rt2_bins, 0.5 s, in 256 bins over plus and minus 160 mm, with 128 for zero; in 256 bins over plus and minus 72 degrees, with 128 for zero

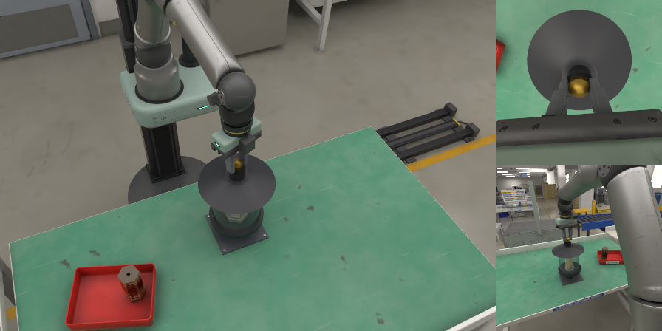R 600 48 278, 0 0 -100, -32 95 0, 29. Camera 1243 -228 1087, -59 28 -76, 41 91 2

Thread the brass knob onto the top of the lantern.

0 128 128 128 128 128 26 212
